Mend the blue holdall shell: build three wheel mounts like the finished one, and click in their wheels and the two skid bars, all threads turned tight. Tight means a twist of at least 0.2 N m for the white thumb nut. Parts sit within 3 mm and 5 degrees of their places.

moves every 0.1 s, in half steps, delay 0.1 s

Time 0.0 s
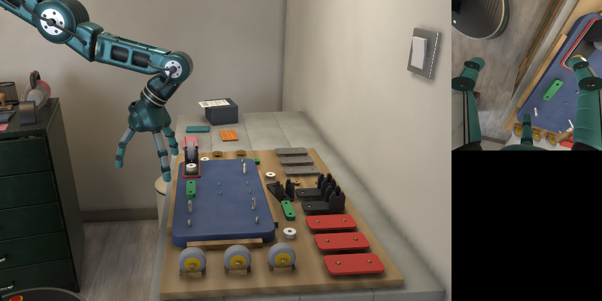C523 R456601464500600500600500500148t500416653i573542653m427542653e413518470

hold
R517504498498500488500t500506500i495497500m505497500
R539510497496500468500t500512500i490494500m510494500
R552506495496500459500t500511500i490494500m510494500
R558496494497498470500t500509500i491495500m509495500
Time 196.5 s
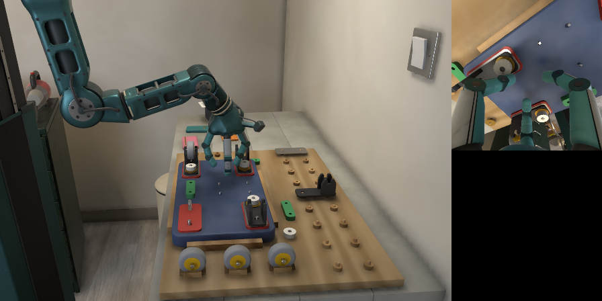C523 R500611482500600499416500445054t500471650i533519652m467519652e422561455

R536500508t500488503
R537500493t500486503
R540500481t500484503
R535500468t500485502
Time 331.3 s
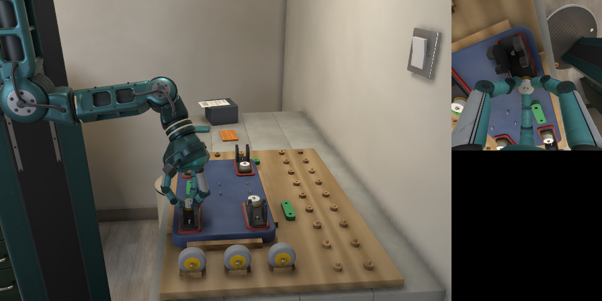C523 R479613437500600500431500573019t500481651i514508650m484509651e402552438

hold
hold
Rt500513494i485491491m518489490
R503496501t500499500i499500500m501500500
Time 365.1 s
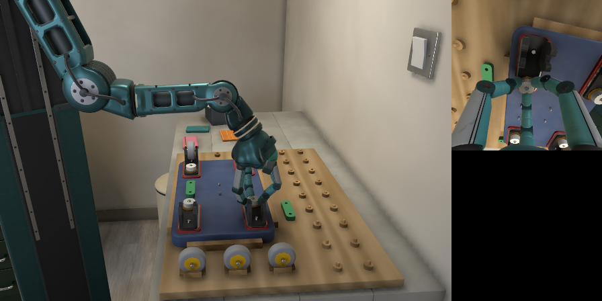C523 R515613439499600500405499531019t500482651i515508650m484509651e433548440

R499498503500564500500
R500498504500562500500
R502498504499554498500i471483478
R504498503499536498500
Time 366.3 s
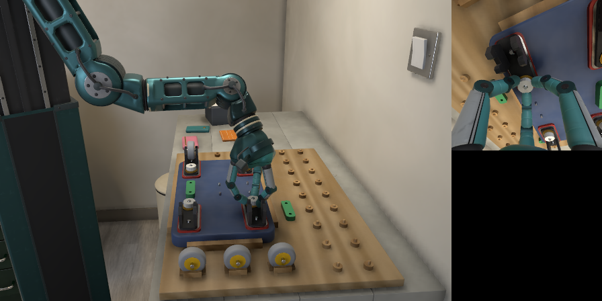C523 R514613440500600500432500573023t500478652i516509651m483510651e438546443

R502500499t500498499i502501499m499501499
Rt500491500i509505500m492504500
Rt500490501i514508501m488507501
Rt500492501i510506502m490506501
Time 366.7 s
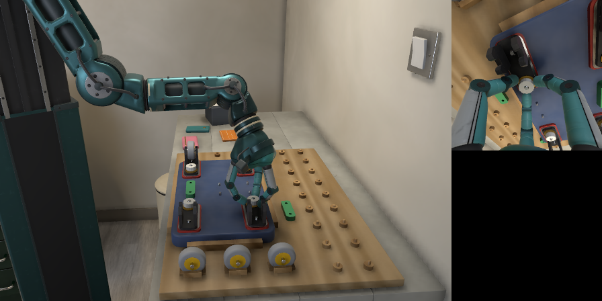C523 R515613440500600500433500574034t500473652i521512651m478512651e438545443

Rm495503501
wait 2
R500498500
R500496500
R500488500
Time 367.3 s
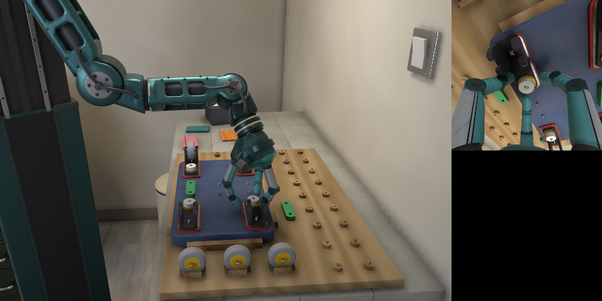C523 R515612440500600500433500574050t500467652i529517652m471517652e438545443

R500476500
R488464499501494502500
R470456496501484502500
R437464493498470501500
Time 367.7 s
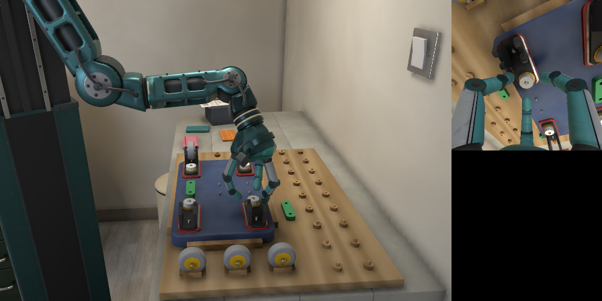C523 R514608440500600500432500573050t500467652i529517652m471517652e437546443

R400484492500452500500
R375504492500440500500
R369514493500436500500
R391518495500448500500
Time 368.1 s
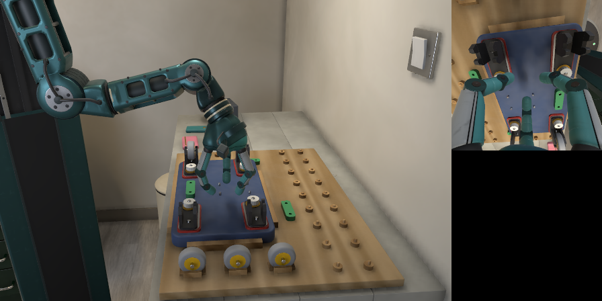C523 R496604438500600500413500549050t500467652i529517652m471517652e415552440

R428518498501466502500
R465514498501482502500
R489508501
hold
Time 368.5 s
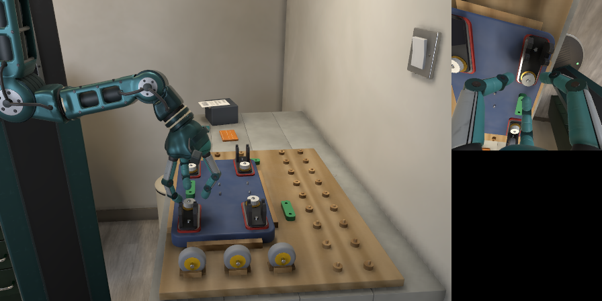C523 R479607437500600500403500523050t500467652i529517652m471517652e397552438

hold
R499500498
hold
hold
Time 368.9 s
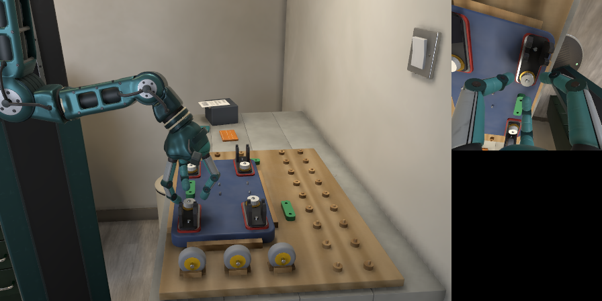C523 R479607437500600500403500523050t500467652i529517652m471517652e396552438

hold
R500508500t500503500i498499500m502499500
R500514500t500508500i493496500m507496500
R498518501t500512500i490494500m510494500
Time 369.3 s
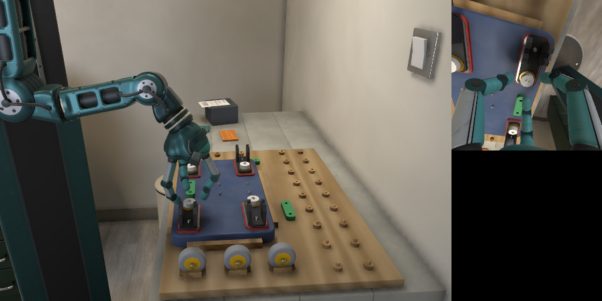C523 R479608437500600500403500523049t500468652i528516652m471517652e396552438

R498518501t500512500i490494500m510494500
R500518500t500502500i495497500m505497500
R500516500t500508497i490494496m510494496
R500510500t500518491i479488487m521488487
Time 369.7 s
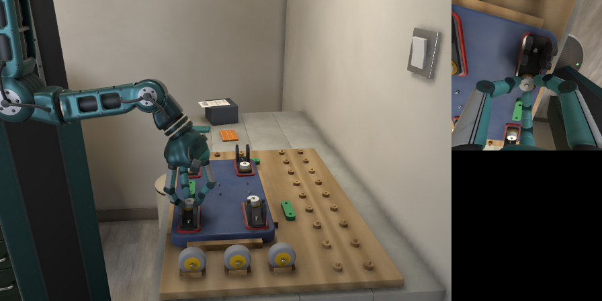C523 R479611437499600500403499523025t500480653i518511653m481511653e396552438

Rt500527486i469482478m530482478
Rt500527484i467481475m532481475
hold
Rm532482476
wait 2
R500500500500504500500
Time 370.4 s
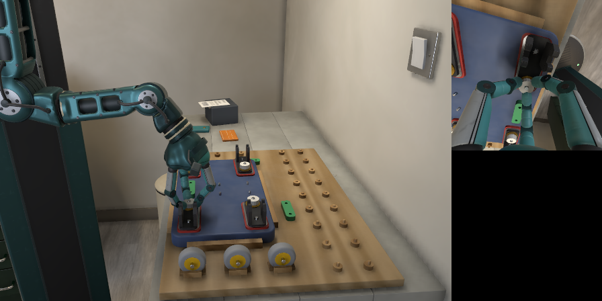C523 R479613437500600500403500523019t500483651i516509651m484509651e396552438

R501500502499520498500
R501500502500540500500
R500500500500556500500
R502500499500564500500
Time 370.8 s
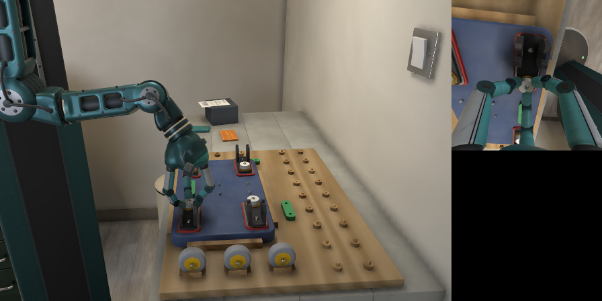C523 R479613437500600500409500540019t500482651i515509651m485509650e397552438

R501502497500562500500t500528483i469482477m531483477
R499502498501554502500
R495500498501534502500
R493500499498516501500t500524485i466480474
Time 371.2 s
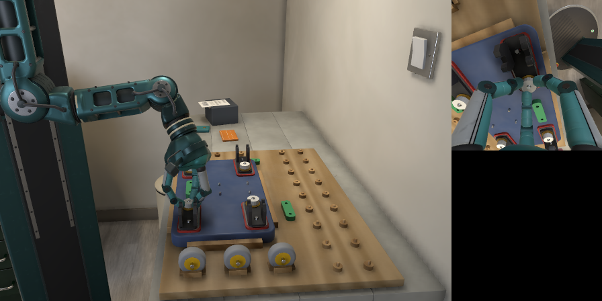C523 R480613437500600500430500572018t500485650i518510652m486508650e402552438

hold
R494502501
Rm530484477
Rt500518489i472484482m524487484
Rt500506497i490494496m509495496
R494500501t500499500i500500501m500500501
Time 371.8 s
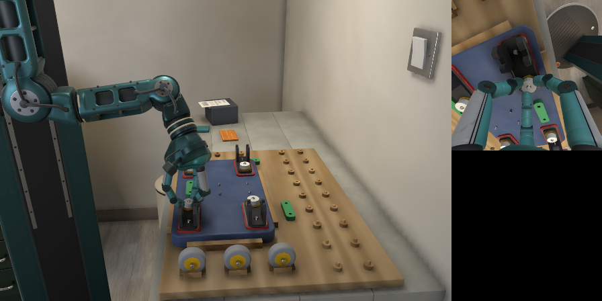C523 R480612437500600499432501573019t500484651i518510652m485508650e403552438

Rt500499500i501500500m499501500
Rt500499499i501501499m499501499
R496502500501502502500t500499499i502501499m499501499
R497502499t500495500i505503500m495503500
